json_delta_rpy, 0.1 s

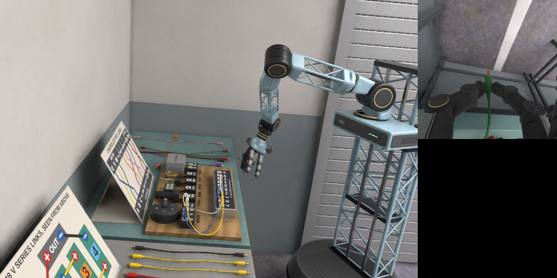R 483 -388 778, 44 -2 -90, 16 99 6, 6, tips 0 -14 175, 30 114 166, 0 15 178, -30 116 164. Base. Camera 1528 1372 1612, -40 -86 -32, -92 39 8

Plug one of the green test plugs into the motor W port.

{"arm": {"position": {"x": -0.8, "y": 0.3, "z": 21.8}, "rotation": {"roll": 0.2, "pitch": 2.8, "yaw": -2.2}, "grip": 0.00, "index": {"index_x": 0.0, "index_y": -2.6, "index_z": 1.4}, "ring": {"ring_x": 0.0, "ring_y": -2.1, "ring_z": 1.0}}}
